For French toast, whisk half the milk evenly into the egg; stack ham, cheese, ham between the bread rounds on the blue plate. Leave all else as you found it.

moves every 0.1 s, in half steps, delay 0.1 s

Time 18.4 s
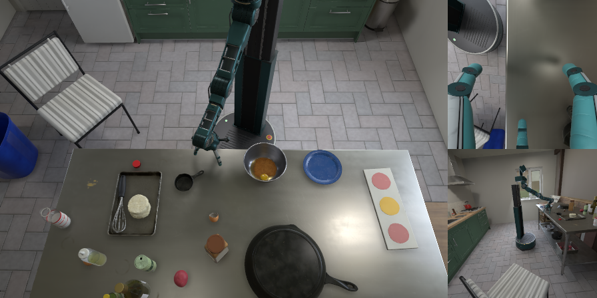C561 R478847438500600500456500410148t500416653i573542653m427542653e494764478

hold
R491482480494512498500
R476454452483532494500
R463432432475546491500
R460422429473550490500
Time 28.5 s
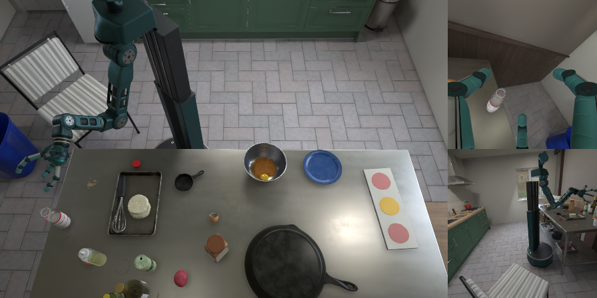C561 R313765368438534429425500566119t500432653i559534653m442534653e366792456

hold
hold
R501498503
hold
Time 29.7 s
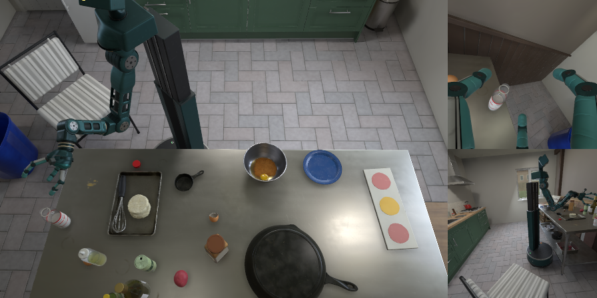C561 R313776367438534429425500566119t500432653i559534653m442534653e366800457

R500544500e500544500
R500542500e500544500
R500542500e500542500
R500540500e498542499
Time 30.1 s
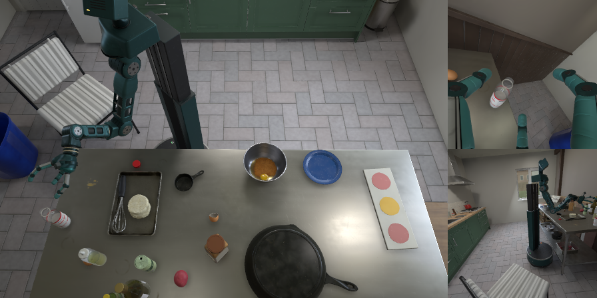C561 R313785367438534429425500566119t500432653i559534653m442534653e367809457

R500544500e500544500
R500542500e498544499
R500544500e500544500
R500540500e498542499
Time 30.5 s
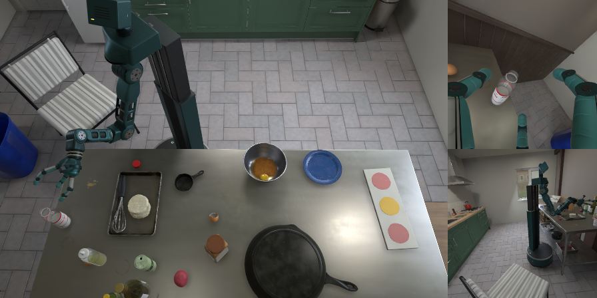C561 R313794367438534429425500566119t500432653i558534653m442534653e367818457

R500544500e500544500
R500542500e498544499
R500536500e496542495
R500522500e494530494
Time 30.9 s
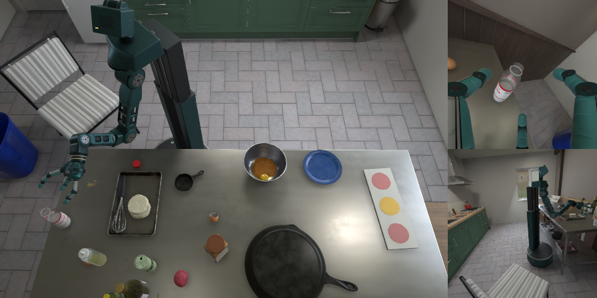C561 R313803367438534429425500566119t500432653i558534653m442534653e367827457

hold
hold
hold
hold
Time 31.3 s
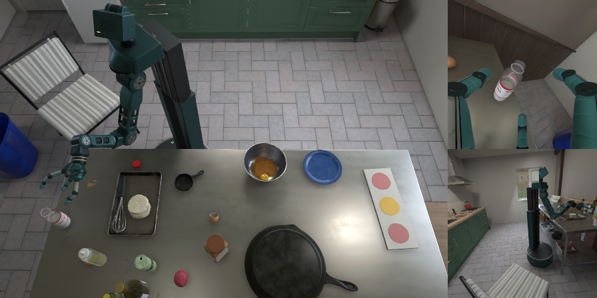C561 R313804367438534429425500566119t500432653i558534653m442534653e366831456

hold
hold
hold
hold
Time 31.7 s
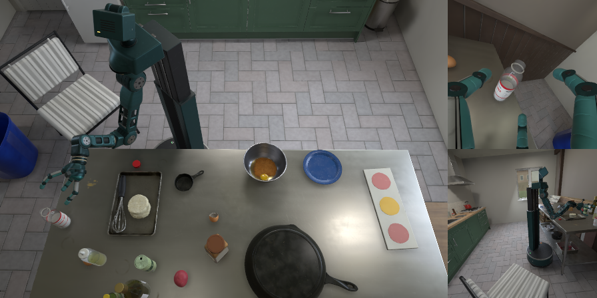C561 R313805367438534429425500566119t500432653i558534653m442534653e366831456

hold
hold
R488544485487500509500
R479590470475500517500
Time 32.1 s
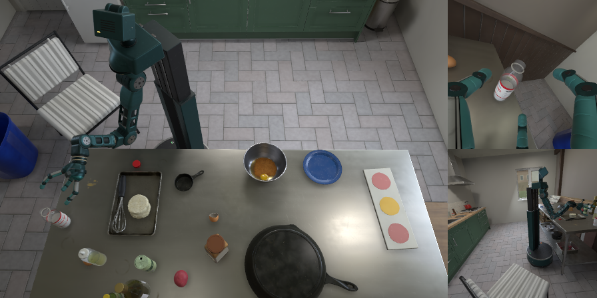C561 R313805367438533429425500566119t500432653i559534653m442534653e366831456

R473616464469500523500
R468608461471500524500t500501500
R457592452477502518500
R445570441485502512500t500502500i498499500m502499500
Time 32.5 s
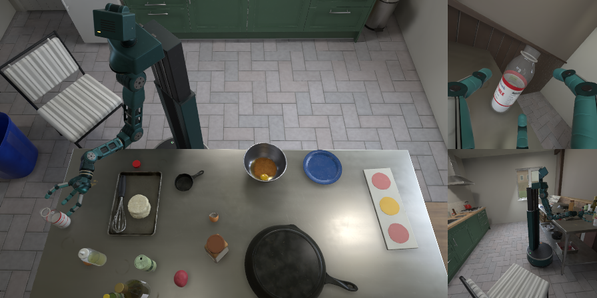C561 R307826359435509425424502565118t500433653i558534653m442534653e372835464

R440542434491502506500t500506500i495497500m505497500
R440522434t500502500i499499500m501499500
R446508440t500503500i497498500m503498500
R454502449i494497500m506497500
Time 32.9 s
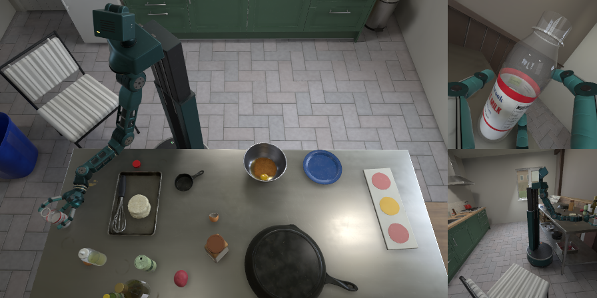C561 R295834346434502425425502566111t500436653i556532653m444532653e364829453

R473500471t500516500i476486499m524486499
R490500489t500501500i499500500m501500500
R500500500
Rt500495500i497499500m503499500
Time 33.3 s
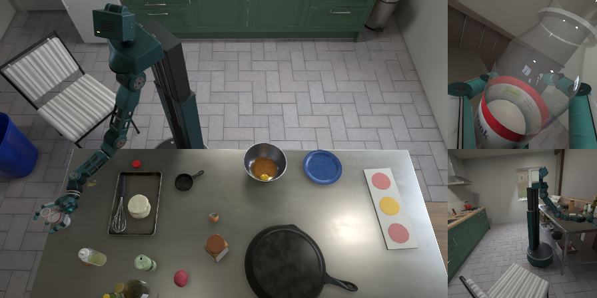C561 R290834341434502425425502566091t500443653i545526653m455526653e357822446

Rt500505500
Rt500511500
Rt500512500
Rt500511500i495497500m505497500
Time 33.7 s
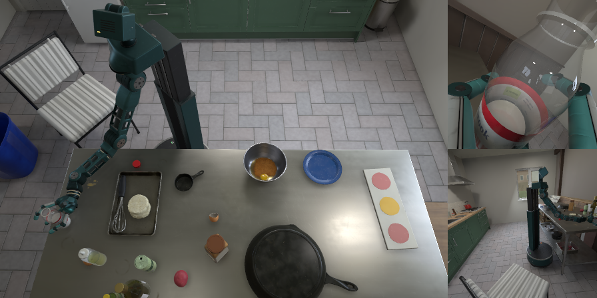C561 R290834341434502425425502566080t500448653i540523653m460523653e357822446

Rt500510500
Rt500505500i496498500m504498500
Rt500503499i495497499m505497499
Rt500511498i485491496m515491496
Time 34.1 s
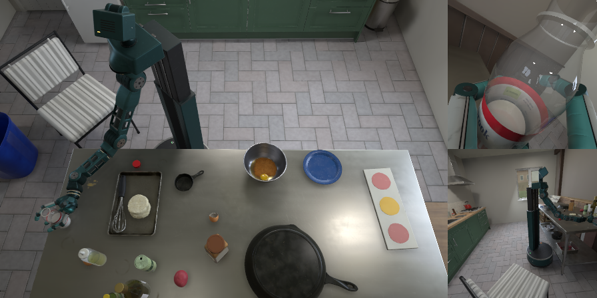C561 R291834341434502425425502566066t500458653i536521653m464521653e357822446

Rt500505500i496498500m504498500
Rt500508501i495497501m505497501
Rt500497501i494497502m506497502
Ri490494500m510494500
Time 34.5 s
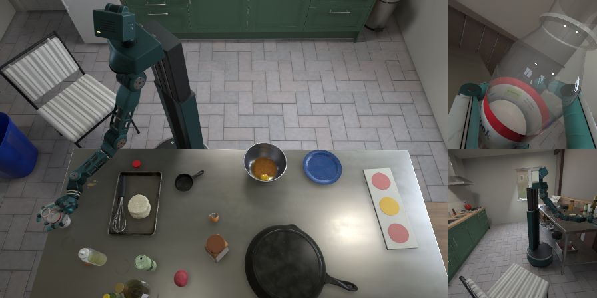C561 R291834341434502425425502566049t500466653i528516652m472516653e357822446

Ri489494500m511494500
Rt500517496i487492493m513492493
Rt500532489i475485482m526485482
Rt500501500i498499500m502499500
